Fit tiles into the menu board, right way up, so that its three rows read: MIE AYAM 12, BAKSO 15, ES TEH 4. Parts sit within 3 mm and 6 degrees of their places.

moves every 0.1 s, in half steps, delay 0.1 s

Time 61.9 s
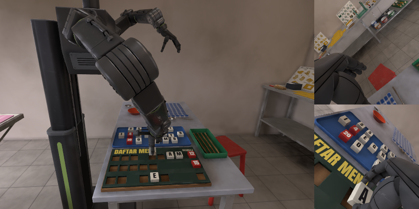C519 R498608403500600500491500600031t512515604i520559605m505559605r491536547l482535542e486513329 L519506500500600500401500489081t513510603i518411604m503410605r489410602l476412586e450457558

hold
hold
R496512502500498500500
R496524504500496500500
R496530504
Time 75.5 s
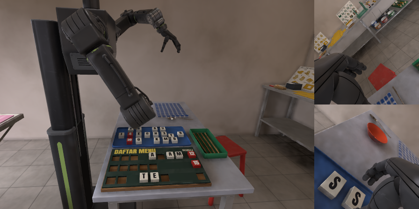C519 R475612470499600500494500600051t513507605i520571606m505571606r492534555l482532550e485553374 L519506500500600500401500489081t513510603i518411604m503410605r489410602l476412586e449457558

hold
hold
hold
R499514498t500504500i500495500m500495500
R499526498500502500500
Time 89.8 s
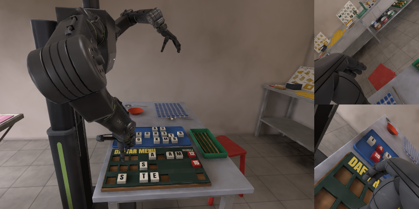C519 R468608395502600500489500599052t513507605i520571606m505571605r491534553l482533549e464513317 L519506500500600500401500489081t513510603i518411604m503410605r489410602l476412586e450457558

R494500641500502500500l500500501
R494502641t500501500r500500501
R491504640501500502500
R491506640
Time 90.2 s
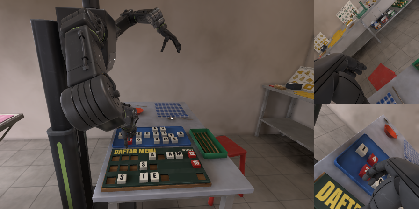C519 R467609418502600500490500599052t513507605i520571606m505571605r492534555l482533550e468530327 L519506500500600500401500489081t513510603i518411604m503410605r489410602l476412586e450457558

R491508640501500502500
R492510638
R490512625501500502500
R491512605
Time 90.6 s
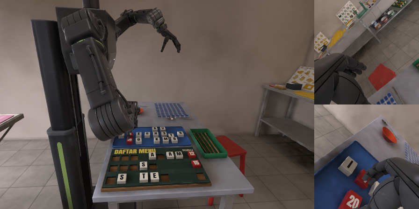C519 R466610441500600500490500599051t513508605i520571606m505571605r492534555l482533550e472547344 L519506500500600500401500489081t513510603i518411604m503410605r489410602l476412586e450457558

R493510568
hold
R498502510
hold
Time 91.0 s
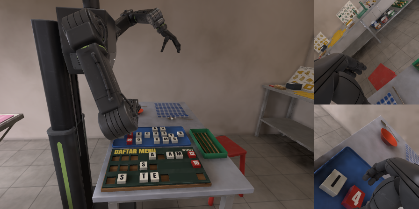C519 R465612453500600500489500599051t513508605i520571606m505571605r492534555l482533550e473554357 L519506500500600500401500489081t513510603i518411604m503410605r489410602l476412586e450457558

hold
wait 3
R498498496
hold
hold
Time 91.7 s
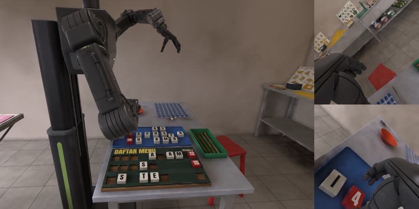C519 R465612453500600500489500599051t513508605i520571606m505571605r492534555l482533550e473554357 L519506500500600500401500489081t513510603i518411604m503410605r489410602l476412586e450457558

R499500498
hold
hold
R497514499500498500500t500504500i500496500m500495500
R497528499
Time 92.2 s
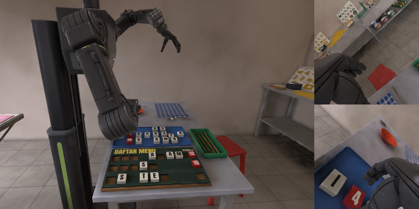C519 R465612453500600500489500599051t513508605i520571606m505571605r492534555l482533550e473554357 L519506500500600500401500489081t513510603i518411604m503410605r489410602l476412586e450457558

R497534499t500504500i500495500m500495500
R497530499t500504500i500495500m500495500e504502507
R499520498t500504500i500495500m500495500
Rt499504500i500494500m500495500
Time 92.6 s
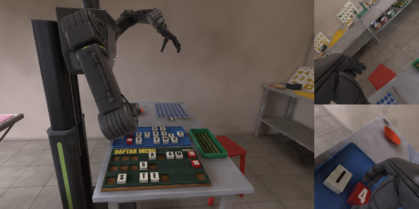C519 R465617453500600500489500599039t513513605i520565606m505564605r492534555l482533550e473555358 L519506500500600500401500489081t513510603i518411604m503410605r489410602l476412586e450457558

Rt499504500i500494500m500495500
R497496499t500501500i500494500m500497500
R497474499t500504499i500498499m500499499
R502452495t501511498i499497499m500497499r500500499l501500498
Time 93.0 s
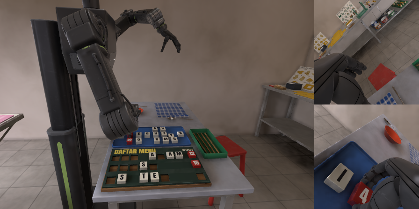C519 R465618453500600500489500599034t512514605i520559606m505560606r492534555l482533550e473555358 L519506500500600500401500489081t513510603i518411604m503410605r489410602l476412586e450457558

R519450480t502517496i499495498m500494498r500500497
R541462457i499493499m500493498
R567478432t501515497i499491498m500492498r500500498l501500498
R586484413r500500498
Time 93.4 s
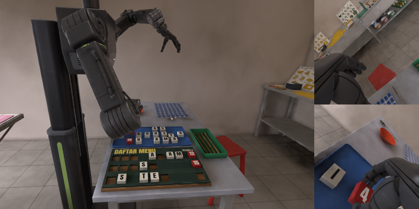C519 R469611449500600500489500599031t513517604i520561605m505561605r492534553l482533548e475552354 L519506500500600500401500489081t513510603i518411604m503410605r489410602l476412586e450457558

R597488403r500500498l500500498
R602488399r500500498l500500498
R603490398
R603490398500502500500r500500498l500500498
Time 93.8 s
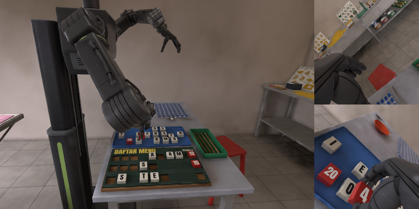C519 R485609433500600500488500599031t513516604i520560605m505560605r492534550l482533546e481540343 L519506500500600500401500489081t513510603i518411604m503410605r489410602l476412586e450457558

R603492398
R603494398
R603496398r500501499l500501499
R604496400
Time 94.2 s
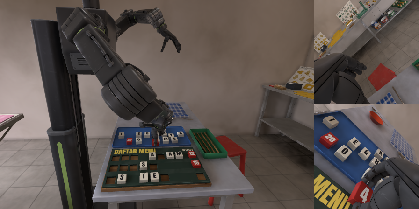C519 R502608416500600500489500599031t513516604i520560605m505560605r492534549l482533544e485527335 L519506500500600500401500489081t513510603i518411604m503410605r489410602l476412586e449457558

R603496400
R602496399
R602498399r500501499l500501499
R602500399500502500500
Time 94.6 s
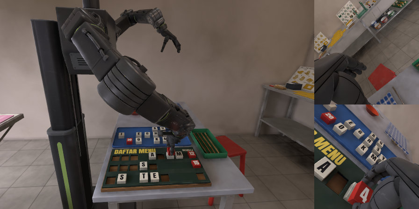C519 R520607400499600500489500599031t513516604i520560605m505560605r492535548l482534543e484522332 L519506500500600500401500489081t513510603i518411604m503410605r489410602l476412586e449457558

R600502400
R598504400
R588506412
R575506425e535512539
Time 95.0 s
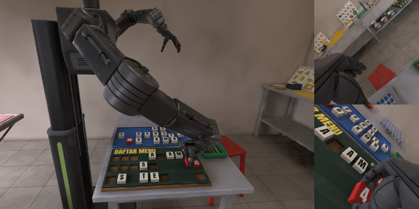C519 R537608383499600501490499600031t513516604i520560605m505560605r492536547l482535543e486524334 L519506500500600500401500489081t513510603i518411604m503410605r489410602l476412586e449457558

R548504452e526506530
Re518502518
hold
hold
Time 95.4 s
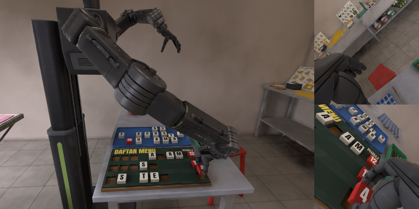C519 R546609375499600501490499599031t513516604i520560605m505560605r492536547l482535543e490525339 L519506500500600500401500489081t513510603i518411604m503410605r489410602l476412586e449457558

hold
hold
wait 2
R499500503
hold
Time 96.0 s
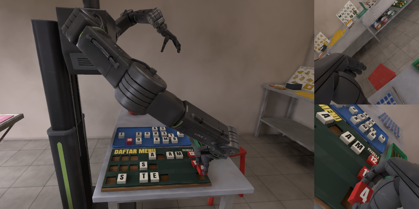C519 R546609375499600500490500599031t513516604i520560605m505560605r492536547l482535543e490525339 L519506500500600500401500489081t513510603i518411604m503410605r489410602l476412586e449457558

hold
R498498501
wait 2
R497510499
R496520497
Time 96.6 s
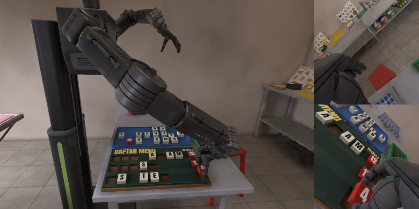C519 R546609376499600500490500599031t513516604i520560605m505560605r492536547l482535543e491525339 L519506500500600500401500489081t513510603i518411604m503410605r489410602l476412586e449457558

R496526497
R497522499
R497518499
R496514502
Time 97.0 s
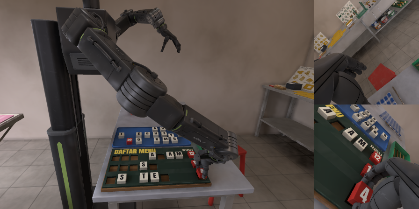C519 R546613375499600500490500600031t513516604i520560605m505560605r492536547l482535543e491528341 L519506500500600500401500489081t513510603i518411604m503410605r489410602l476412586e449457558

R498510501
hold
Rt500515497i500492498m499492497r499501500
hold
